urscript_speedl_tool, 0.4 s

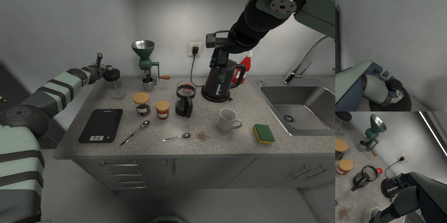R 152 216 372, 0 100 0, -1 0 100, 81, tips 13 -10 103, 18 89 104, 3 90 105, -11 90 102. L -321 362 677, 48 43 76, 85 0 -53, 15, tips 12 -20 104, 12 -57 105, 5 -38 53, -8 -36 47. Camera 564, 0 73 69, 100 0 0

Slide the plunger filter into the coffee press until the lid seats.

speedl(in_tool([0.000, 0.000, 0.000, 0.00, 0.00, 0.00]), a=5) # right
rq_move(0) # right
set_thumb([0.000, 0.000, 0.000]) # right
set_index([0.000, 0.000, 0.000]) # right
set_middle([0.000, 0.000, 0.000]) # right
set_ring([0.000, 0.000, 0.000]) # right
speedl(in_tool([0.103, 0.029, -0.079, -0.05, -0.01, 0.04]), a=5) # left
rq_move(254) # left
set_thumb([0.000, 0.000, 0.000]) # left
set_index([0.000, 0.000, 0.000]) # left
set_middle([0.000, 0.000, 0.000]) # left
set_ring([0.000, 0.000, 0.000]) # left
